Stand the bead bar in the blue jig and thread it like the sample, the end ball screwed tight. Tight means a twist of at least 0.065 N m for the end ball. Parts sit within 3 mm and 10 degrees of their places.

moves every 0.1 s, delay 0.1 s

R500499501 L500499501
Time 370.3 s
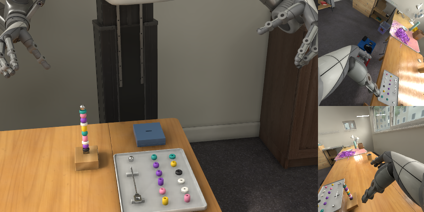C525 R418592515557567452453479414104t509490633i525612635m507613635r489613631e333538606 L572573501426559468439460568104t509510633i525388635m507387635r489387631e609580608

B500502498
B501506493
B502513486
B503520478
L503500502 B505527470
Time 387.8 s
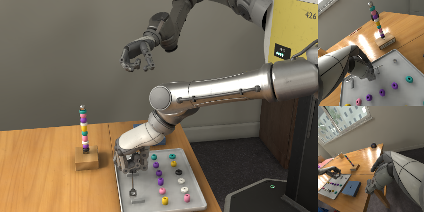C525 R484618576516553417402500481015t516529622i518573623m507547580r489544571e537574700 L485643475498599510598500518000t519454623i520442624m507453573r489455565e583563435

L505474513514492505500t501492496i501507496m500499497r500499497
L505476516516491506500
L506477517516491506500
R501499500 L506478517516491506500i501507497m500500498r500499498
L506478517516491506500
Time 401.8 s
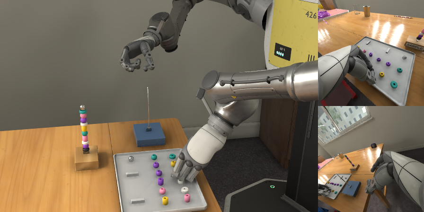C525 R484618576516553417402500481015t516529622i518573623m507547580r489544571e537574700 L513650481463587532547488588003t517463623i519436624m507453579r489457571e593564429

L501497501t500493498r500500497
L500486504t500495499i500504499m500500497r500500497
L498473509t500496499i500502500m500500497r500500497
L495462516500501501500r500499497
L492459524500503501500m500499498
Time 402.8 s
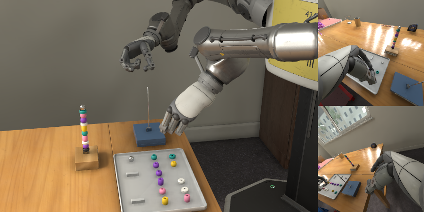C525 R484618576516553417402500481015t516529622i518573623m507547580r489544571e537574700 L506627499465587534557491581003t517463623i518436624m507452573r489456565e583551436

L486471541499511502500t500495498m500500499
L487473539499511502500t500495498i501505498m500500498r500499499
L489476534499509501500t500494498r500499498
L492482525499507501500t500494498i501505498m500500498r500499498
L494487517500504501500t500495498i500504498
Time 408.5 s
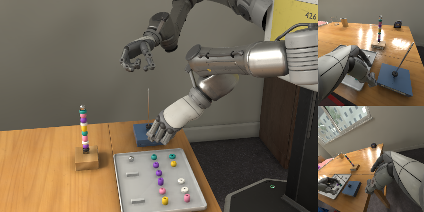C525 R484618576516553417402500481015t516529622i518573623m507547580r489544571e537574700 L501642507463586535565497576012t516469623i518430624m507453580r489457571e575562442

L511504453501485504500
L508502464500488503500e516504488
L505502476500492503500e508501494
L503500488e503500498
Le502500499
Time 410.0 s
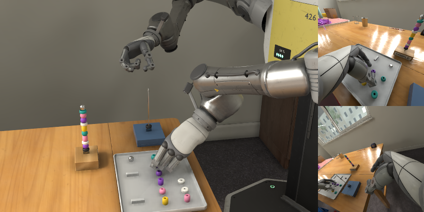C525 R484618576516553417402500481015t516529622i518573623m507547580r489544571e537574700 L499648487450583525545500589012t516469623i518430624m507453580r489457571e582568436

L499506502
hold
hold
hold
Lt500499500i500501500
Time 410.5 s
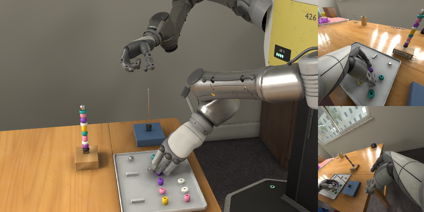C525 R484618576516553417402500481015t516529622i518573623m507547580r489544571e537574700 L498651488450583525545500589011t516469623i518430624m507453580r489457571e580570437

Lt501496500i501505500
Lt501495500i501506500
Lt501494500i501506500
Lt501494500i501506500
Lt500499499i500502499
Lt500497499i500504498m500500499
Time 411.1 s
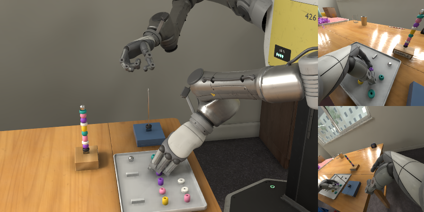C525 R484618576516553417402500481015t516529622i518573623m507547580r489544571e537574700 L498651488450583525545500589003t517463623i519436625m507453580r489457571e580570437

Lt501494497i501507496m500500496r500500497
Lt501494498i501506497
L501490502t500493498i501506497m500500496r500500497
L501477505t501494498m500500497r500500497
L500464512500501500500t500494498m500500497r500500497
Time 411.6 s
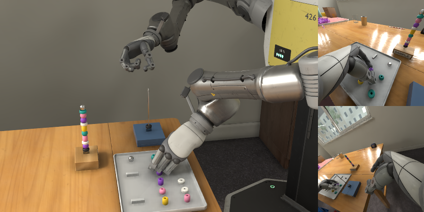C525 R484618576516553417402500481015t516529622i518573623m507547580r489544571e537574700 L498650488450583525545500589002t517463622i519437624m507453576r489456568e580570437

L500456521500503500500t500494498m500500497r500500497
L500455530500508500500t500494499m500500497r500499497
L500460537500512500500
L499464540501514500500t500494498m500500497r500499497
L499464542501515501500
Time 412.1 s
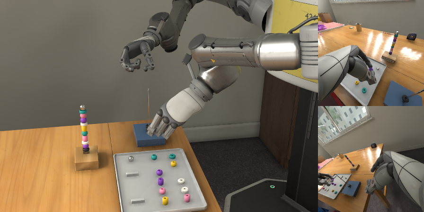C525 R484618576516553417402500481015t516529622i518573623m507547580r489544571e537574700 L497628503453583531556501583002t517463623i519437624m507453571r489456563e577554441

L500465540501514501500
L500468538501513500500t500494498m500499498r500499499e492477513
L500474531501511500500e493483511
L500481522500508500500e496489506
L500489511500505500500e498495504
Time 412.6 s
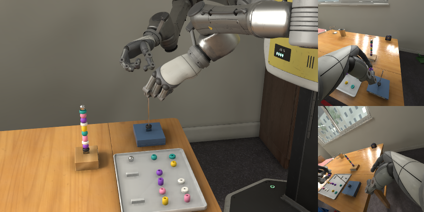C525 R484618576516553417402500481015t516529622i518573623m507547580r489544571e536574700 L497613521461583540572500570003t517463622i519437624m507452568r489454561e574545446

L501495504
hold
L501499500501500501500
hold
hold
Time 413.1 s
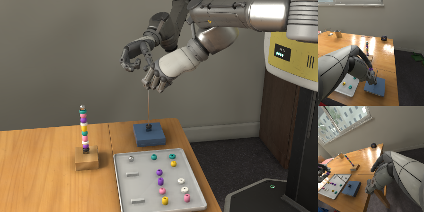C525 R484618576516553417402500481015t516529622i518573623m507547580r489544571e536574700 L497610524462582542575500567003t517463622i519437624m507452568r489454561e574544447

L499500502
L495500506
L492500509
L491501510
L494501508
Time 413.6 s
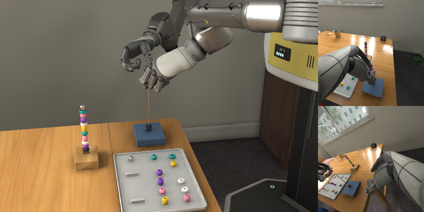C525 R484618576516553417402500481015t516529622i518573623m507547580r489544571e536574700 L494611526462582543575500567003t517463622i519437624m507452568r489454561e571545449

L497501504
L500502501
L501503500
L502503500
L501504500
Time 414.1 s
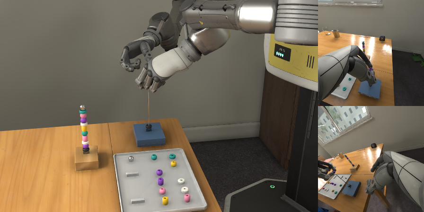C525 R484618576516553417402500481015t516529622i518573623m507547580r489544571e536574700 L492612528462582542575500567003t517463622i519437624m507452568r489454561e569546451

L501511500
L501522500t500494498r500499499
L502530500t500494498
L501534500t500494498
L501534500t500494498
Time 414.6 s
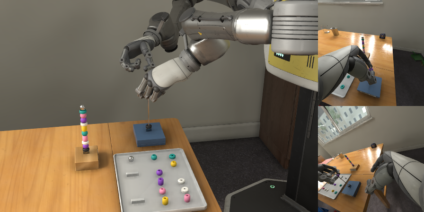C525 R484618576516553417402500481015t516529622i518573623m507547580r489544571e536574700 L492621528462582543575500567003t517463622i519437624m507452568r489453560e567552451

L501535500t500494498
L501531499t500494498
L501526499t500494498
L502517500t500494498
Lt500494498
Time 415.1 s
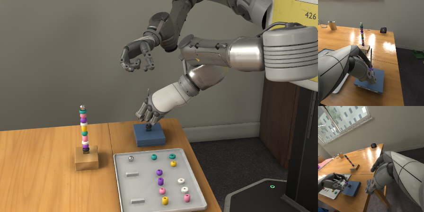C525 R484618576516553417402500481015t516529622i518573623m507547580r489544571e536574700 L492638528462582543575500567003t517463622i519437624m507452568r489453560e565564452

Lt500494498
Lt500494498
Lt500494499
Lt500497499i501503499
Lt500500499i500500501
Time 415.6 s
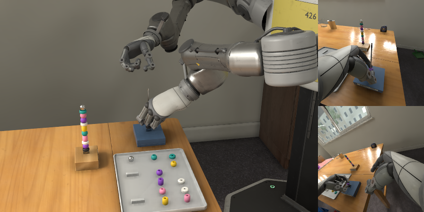C525 R484618576516553417402500481015t516529622i518573623m507547580r489544571e536574700 L492640529462582543575500567003t517463622i519437624m507452568r489453560e565566452

Lt500501500i500499500
Lt500501500
Lt500501500i500499499
Lt500502500i500498500
Lt499505500i499494500m500500501r500501501
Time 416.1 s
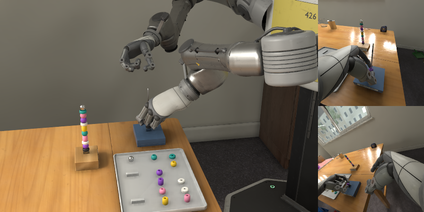C525 R484618576516553417402500481015t516529622i518573623m507547580r489544571e536574700 L492640529462582542575500567006t517465622i519434624m507452568r489453560e565566452

Lm500501506r500502505
Lm500502508r500503507
L501499499m500502508r500503507
L507499492m500500506r500501506e504496495
L516499481m500499504r500500504
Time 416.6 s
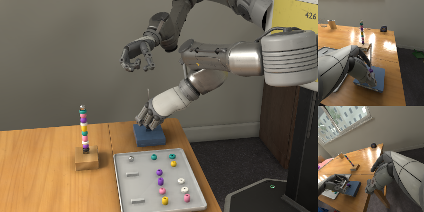C525 R484618576516553417402500481015t516529622i518573623m507547580r489544571e536574700 L493640528462582542575500567012t516470622i518429624m507454577r489457568e566565451

L523500468500498499500
L526502458500494498500r500500502
L525502452500490497500r500500501
L523503450500489496500m499500501
L522503449500488496500e530491476
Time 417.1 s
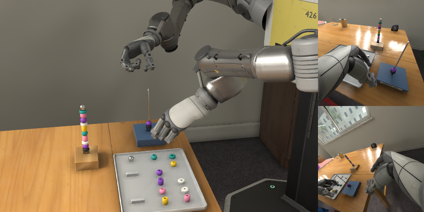C525 R484618576516553417402500481015t516529622i518573623m507547580r489544571e537574700 L505641506460583538566497575013t516470622i518429624m507453580r489457571e580563438

L522503449500488496500
L522503449500488496500
L522503449500488496500
L521503451500489496500
L519502455500489496500
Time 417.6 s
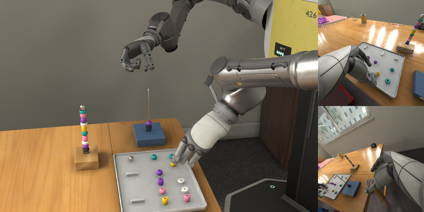C525 R484618576516553417402500481015t516529622i518573623m507547580r489544571e537574700 L515642483459586531550493586013t516470622i518429624m506453580r489457571e593560429

L515502464500491497500
L510501475500494498500
L506501486
L503500495
L502499499
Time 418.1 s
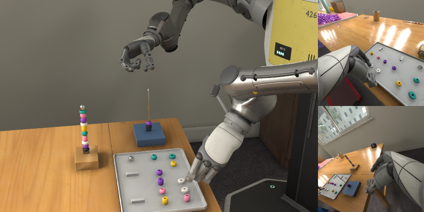C525 R484618576516553417402500481015t516529622i518573623m507547580r489544571e537574700 L520644468459587527540491591013t516470622i518429624m506453580r489457571e605559424

hold
hold
L495504503499499500500e490501504
L486510506e479508509
L482515507499499499500e476511510
L486515505
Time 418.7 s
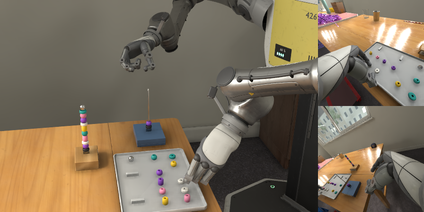C525 R484618576516553417402500481015t516529622i518573623m507547580r489544571e536574700 L517646470459588526540492591013t516470622i518429624m506453580r489457571e599561426

L494512503
hold
hold
hold
Li500501500
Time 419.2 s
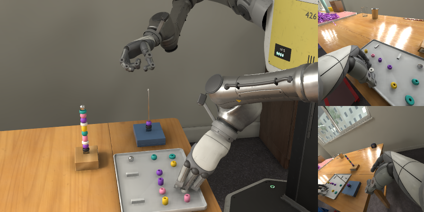C525 R484618576516553417402500481015t516529622i518573623m507547580r489544571e537574700 L514650471459588525539492592013t516470622i518429624m506453580r489457571e596563427

Lt500496500i500504500
Lt501495500i501505500
Lt501495500i501505500
Lt501495500i501506500
Lt501495500i500505500
Lt501495500i500506500
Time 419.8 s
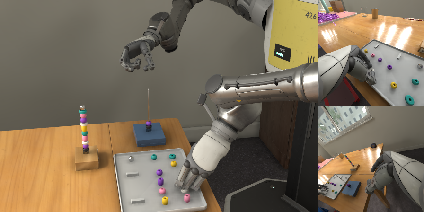C525 R484618576516553417402500481015t516529622i518573623m507547580r489544571e537574700 L514650471459588525539492592004t517464622i519435624m506453580r489457571e596563427

Lt500498499i500502498
Lt500496498i501505497m500500498r500500498
Lt500495498i501506497m501500496r500500497
Lt501494498r500500497
L500490504m500500497r500500497
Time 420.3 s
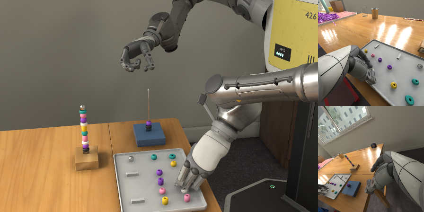C525 R484618576516553417402500481015t516529622i518573623m507547580r489544571e537574700 L514650471459588525539492592003t517463623i519437624m507453577r489457569e596563427

L498476509m500500497r500500497
L495464518500502500500m500500497r500500497
L492458528500504500500
L489460538500507501500m500500497r500499497
L487466545499511501500t501493498m500500497r500499497
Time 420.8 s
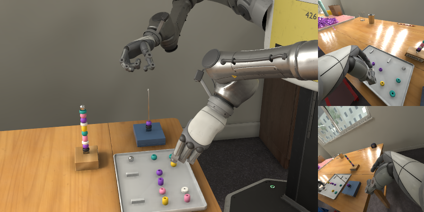C525 R484618576516553417402500481015t516529622i518573623m507547580r489544571e537574700 L511636480460588526542492590003t517463623i519437624m507453573r489457565e593556429

L486471547499513501500t501493498m500500497r500499497e475481521
L485472548499513501500t501493497m500499497r500499498e474483523
L485472549500513501500t501494498e476485522
L486472549500514501500r500498499
L486472548500513502500t501493497m500499499
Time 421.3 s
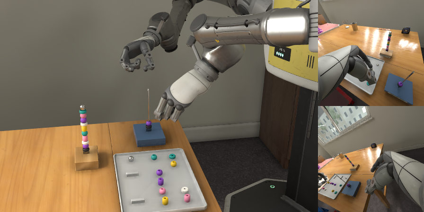C525 R484618576516553417402500481015t516529622i518573623m507547580r489544571e537574700 L503621505466588533561494579003t517463623i519436624m507452569r489455561e581546440

L487475544499512502500t501493497r500499499
L490480535500510501500t501493497
L494486524500507501500
L497492513t501494498
Lt500496498i500504498m500501501r500500501
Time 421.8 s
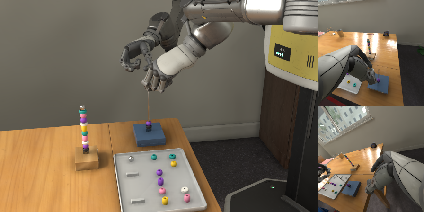C525 R484618576516553417402500481015t516529622i518573623m507547580r489544571e536574700 L497611524470588537574497567003t517463622i519436624m507451568r489454560e572541450

L501498500501501501500t500496499i500503499m500501503r500501503
Lt500496499m500501504
L501499499500500500500t500496499r500501503
Lm500500502r500501502
hold
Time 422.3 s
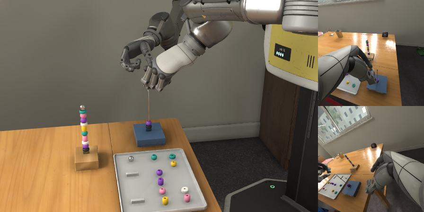C525 R484618576516553417402500481015t516529622i518573623m507547580r489544571e536574700 L497610524470588538575496567003t517463623i519436624m507452572r489455564e572541450

L499499502
L495499505
L493499508
L492500508
L495501506
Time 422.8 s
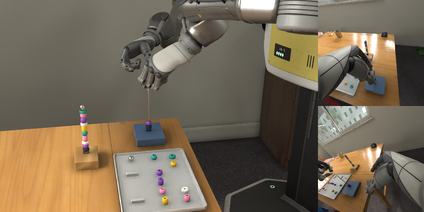C525 R484618576516553417402500481015t516529622i518573623m507547580r489544571e536574700 L494610527470588538575496567003t517463623i519436624m507452572r489455565e570541452

L497501503
L500502501
L501503500
L501503500t500496498m500500501
L501504500
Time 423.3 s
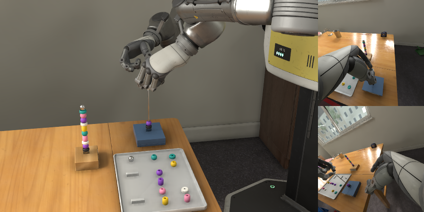C525 R484618576516553417402500481015t516529622i518573623m507547580r489544571e536574700 L493612528470588538574496567003t517463623i519436624m507452572r489455565e568542454

L501510500
L502519500
L501526500
L501530500t500496499i501504498
L501531500t499496499
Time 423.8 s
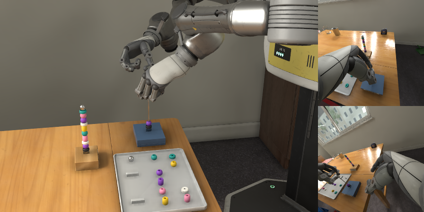C525 R484618576516553417402500481015t516529622i518573623m507547580r489544571e536574700 L493623528470588538574496567003t517463622i518436624m507452573r489455565e566549454

L501531500t499496499
L501527501t499496499
L501522500t499496499e495513504
L502514500t499496499
Lt499496499
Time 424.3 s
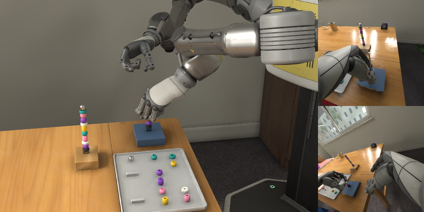C525 R484618576516553417402500481015t516529622i518573623m507547580r489544571e536574700 L492636528470588538575496567003t517463623i519436624m507452573r489455565e563557455

Lt499496499
Lt499496498
Lt499496499
Lt500498499i500502499
Lt500500501i500499500
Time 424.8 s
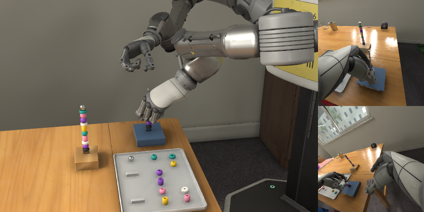C525 R484618576516553417402500481015t516529622i518573623m507547580r489544571e536574700 L493636528470588538574496567003t517463623i519436624m507452573r489455565e563557455

Lt500501500
hold
Lt500503500i500497500m500500502r500501502
Lt499504500i499495500m500501504r500501504
Lm500501505r500501505
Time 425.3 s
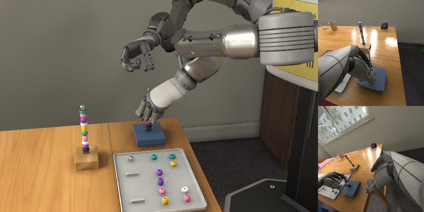C525 R484618576516553417402500481015t516529622i518573623m507547580r489544571e536574700 L493636528470588538574497567007t517465623i519433624m507453575r489456567e563557455

Lm500500504r500500504
Lt500501499m500500503
Li500500499r500500502
L506499493r500500501
L514499482
L521500468500498501500
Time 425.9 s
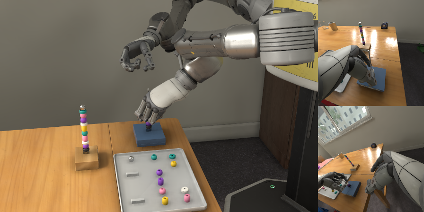C525 R484618576516553417402500481015t516529622i518573623m507547580r489544571e536574700 L493636527470588538574497567010t517468622i518430623m507453580r489457571e564557455

L523502458500495501500
L522504453501493501500
L520504451501492502500
L519505450500490502500
L519505450500490502500e532500475
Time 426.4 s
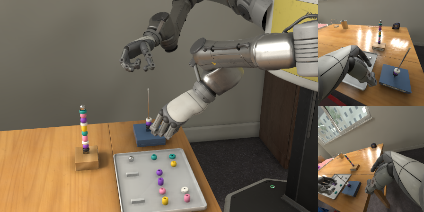C525 R484618576516553417402500481015t516529622i518573623m507547580r489544571e537574700 L504637504464586535567498574010t517468622i518430623m507453580r489456571e582558437

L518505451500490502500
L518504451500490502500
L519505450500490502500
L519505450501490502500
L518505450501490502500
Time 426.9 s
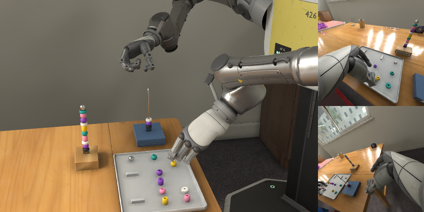C525 R484618576516553417402500481015t516529622i518573623m507547580r489544571e537574700 L512640481456585529554499584010t517468622i518430623m507453580r489456571e596558427

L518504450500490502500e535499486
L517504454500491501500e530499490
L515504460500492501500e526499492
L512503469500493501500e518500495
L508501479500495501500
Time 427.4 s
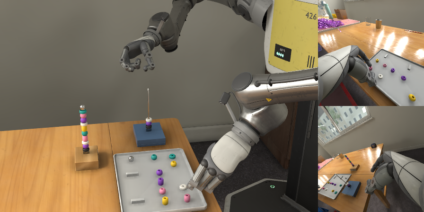C525 R484618576516553417402500481015t516529622i518573623m507547580r489544571e537574700 L521643456450583522540500592010t517468622i518430623m507453580r489456571e614558421

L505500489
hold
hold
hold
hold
